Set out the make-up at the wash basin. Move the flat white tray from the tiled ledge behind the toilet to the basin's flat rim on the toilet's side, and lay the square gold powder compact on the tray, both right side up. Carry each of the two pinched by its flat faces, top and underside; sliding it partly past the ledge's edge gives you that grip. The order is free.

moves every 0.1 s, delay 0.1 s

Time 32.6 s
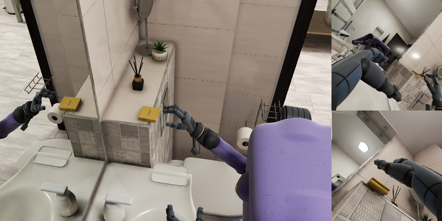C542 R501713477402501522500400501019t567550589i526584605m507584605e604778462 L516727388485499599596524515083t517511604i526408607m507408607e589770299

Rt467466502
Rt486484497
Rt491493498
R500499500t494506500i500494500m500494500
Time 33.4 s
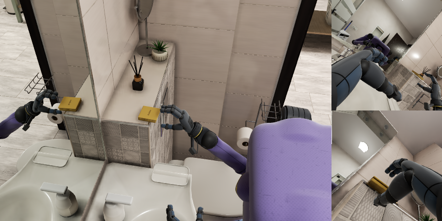C542 R498713477402501522500400501067t517500606i526582607m507582607e602778462 L516727388485500599596524515083t517511604i526408607m507408607e589770299

R487498504501500501500t500513500i500488500m500488500
R489498503t500513500i500488500m500488500
R494499501500500500500t500503500i500491500m500491500
R499499500t500506499i500496499m500498499
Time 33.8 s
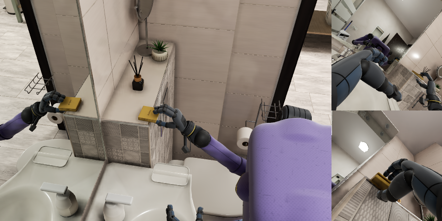C542 R492713479402500522500400500038t517514606i526568607m507568607e596776462 L516727388485500599596524515083t517511604i526408607m507408607e589770299

Rt500502500i500495500m500495500
Ri500495500m500495500
Rt500503500
Rt500504500i500495500m500495500
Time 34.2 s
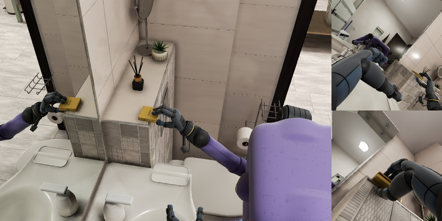C542 R492713479402500522500400500028t517518606i526562607m507562607e595776462 L516727388485499599596524515083t517511604i526408607m507408607e589770299

Rt500504500i500495500m500495500
Rt500504500i500495500m500495500
Rt500504500i500495500m500495500
Rt500504500i500495500m500495500
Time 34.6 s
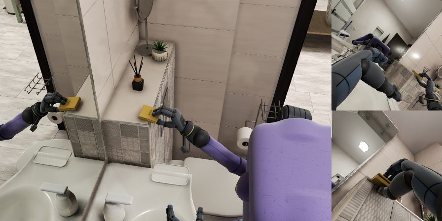C542 R492713479402500522500400500018t517522606i526556607m507556607e595776462 L516727388485499599596524515083t517511604i526408607m507408607e589770299

Rt500502499i500498499m500499499
Rt501513496i500492496m500496498
Rt502523492i500485493m500492497
Rt503527489i500481491m500490496
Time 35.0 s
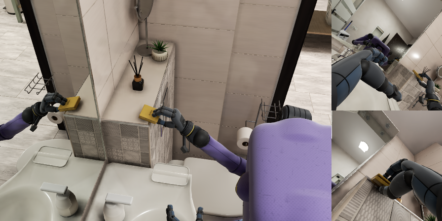C542 R492713479402500522500400500013t517525605i526554606m507554606e595776462 L516727388485499599596524515083t517511604i526408607m507408607e589770299

Rt502525490
Ri500480490m500488495
hold
hold
R506493501500498501500
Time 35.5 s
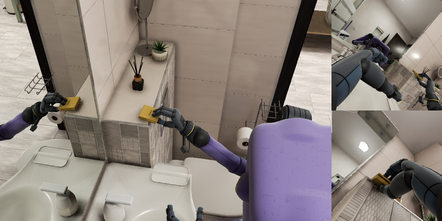C542 R492713479402500522500400500011t517527605i526554606m507554606e595776462 L516727388485499599596524515083t517511604i526408607m507408607e589770299

R513488502500495502500
R524492503501490501500
R533501505500485500500
R536507505500482500500
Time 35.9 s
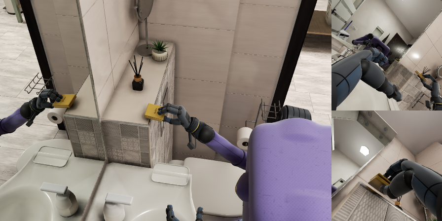C542 R499711480401499511501400500011t517527605i526553606m507553606e600777472 L516727388485499599596524515083t517511604i526408607m507408607e589770299

R533509504500481501500
R526513503500481501500
R519518501500481500500e524493518
R512523500501481500500e515494513
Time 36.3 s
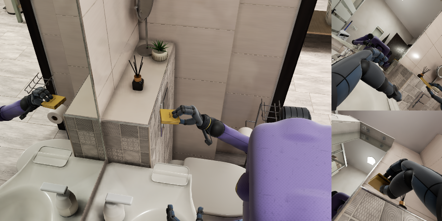C542 R511716480402498483502400501011t517527605i526553606m507553606e617774488 L517727388485500599596524515083t517511604i526408607m507408607e589770299

R507526500501481500500
R503527500500482500500
R501529499500482500500
R501529498501481500500
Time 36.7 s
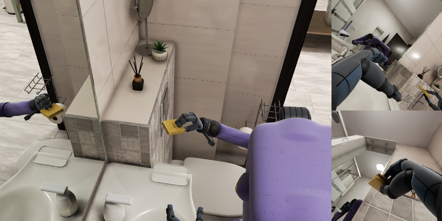C542 R514728480410498456501400501011t517527605i526553606m507553606e621772493 L516727388485500599596524515083t517511604i526408607m507408607e589770299

R502529498501481499500
R502529498500481499500
R501528498500481500500
R500529498501482500500
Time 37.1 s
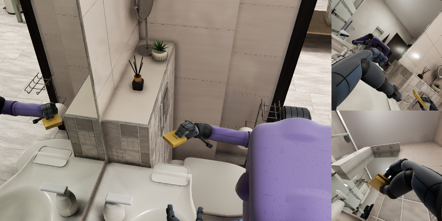C542 R515742478427499432501400501011t517527605i526553606m507553606e617769499 L516727388485500599596524515083t517511604i526408607m507408607e589770299

R500529498501482500500
R501529498501481500500
R500528497501481500500
R500527497501482499500
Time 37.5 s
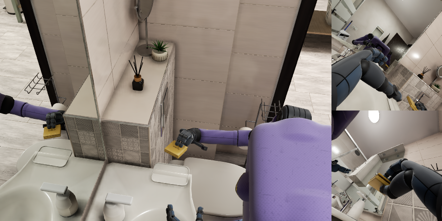C542 R516755477448499414501400500011t517527605i526553606m507553606e606766502 L516727388485500599596524515083t517511604i526408607m507408607e589770299

R500525497500484499500
R501520498500487500500
R501513498501491500500
R501505498501495500500
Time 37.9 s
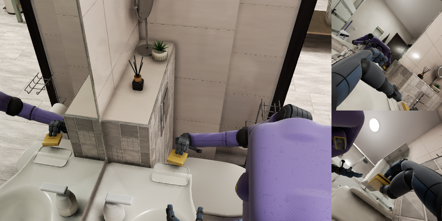C542 R516766476468499405500400501011t517527605i526553606m507553606e592764500 L516727388485500599596524515083t517511604i526408607m507408607e589770299

R501500499
hold
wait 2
R497507498500498500500
R494515495500495500500
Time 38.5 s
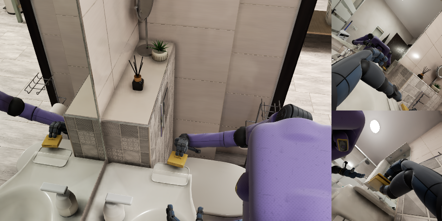C542 R516767476471500404500400500011t517527605i526553606m507553606e589763500 L516727388485500599596524515083t517511604i526408607m507408607e589770299

R492512490500495500500
R492504486
R493500484
R493499483
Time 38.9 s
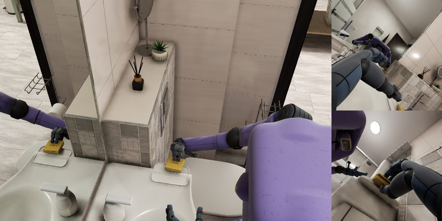C542 R513772472476500403500400500011t517527605i526553606m507553606e579761495 L516727388485500599596524515083t517511604i526408607m507408607e589770299

R493500485
R495501489
R498502494
hold
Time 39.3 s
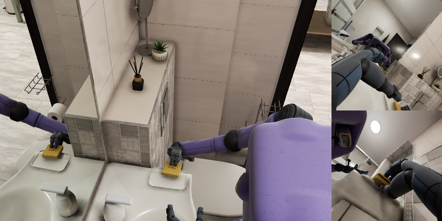C542 R509772467476500403500400500011t517527605i526554607m507554607e576761492 L517727388485500599596524515083t517511604i526408607m507408607e589770299

hold
hold
Rt501512496i500489495m500493497
Rt500499500i500499500m500499500
Rt500498500i500502500m500502500
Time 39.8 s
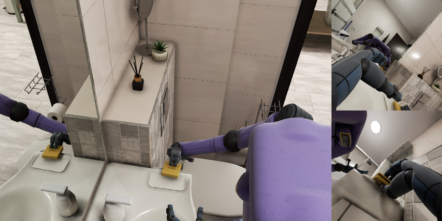C542 R509772466476499403500400500011t517528605i526554607m507554607e576760492 L517727388485500599596524515083t517511604i526408607m507408607e589770299

Rt500495500i500503499m500503499
Rt500492500i500505499m500505499
Rt500491501i500504499m500504499
Rt500495501
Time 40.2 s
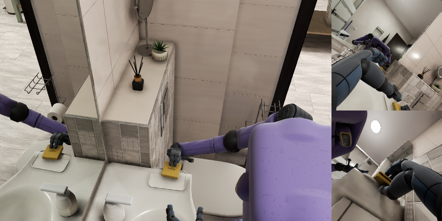C542 R509773466476500403500400500020t517524605i526560607m507560607e576760492 L516727388485500599596524515083t517511604i526408607m507408607e589770299

R502498500
R503498505t500501500i500499500m500499500
R505498513t500501500
R506496517502502499500t500503500m500499500
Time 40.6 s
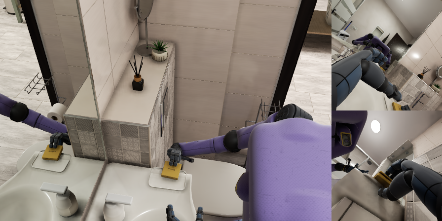C542 R509773467476500403500400500028t517519605i526562606m507562606e576760492 L516727388485500599596524515083t517511604i526408607m507408607e589770299

R505492515507505498500t500507499i500497499m500499500
R505489510510508497500t500511498i500494498m500497499
R504487506512510496500t500499500i500501500m500501500
R503486503512510495500i500500501m500500501e534503518
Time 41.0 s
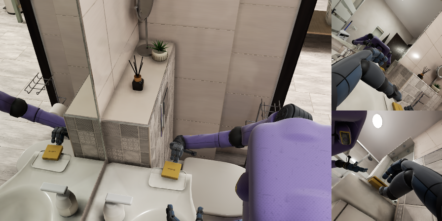C542 R511771473470509405497400491019t517525605i526560606m507560606e585761499 L516727388485500599596524515083t517511604i526408607m507408607e589770299

R502487502511510496500i500501501m500501501
R502489502509509497500
R502491501507506498500
R501495500504503499500
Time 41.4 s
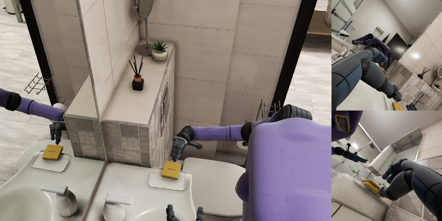C542 R511766475458527413488404476023t517521605i526560607m507560607e599761507 L516727388485500599596524515083t517511604i526408607m507408607e589770299

R501497500
hold
hold
hold
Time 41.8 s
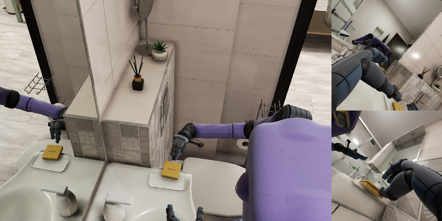C542 R511765475456531416486405473024t517521605i526560607m507560607e601761508 L516727388485500599596524515083t517511604i526408607m507408607e589770299

R501499495504501497500
R500499490509502495500
R499499485512502494500
R498498481513501493500
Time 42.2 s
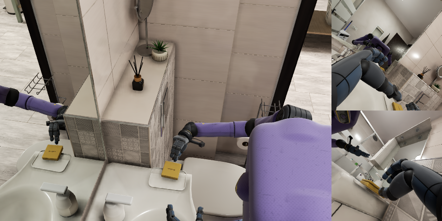C542 R511765472456540420481408465024t517521605i526560607m507560607e602760510 L516727388485500599596524515083t517511604i526408607m507408607e589770299

R495498479514501492500
R492498478514502492500
R491498477513502493500
R491498478512502494500
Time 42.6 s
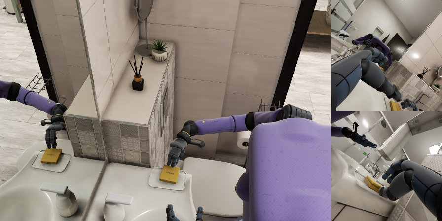C542 R508766463461561431470421447024t517521605i526560607m507560607e602754516 L516727388485500599596524515083t517511604i526408607m507408607e589770299

R492498480509502495500
R493498481506502496500
R493498480504502498500
R493499480503501499500
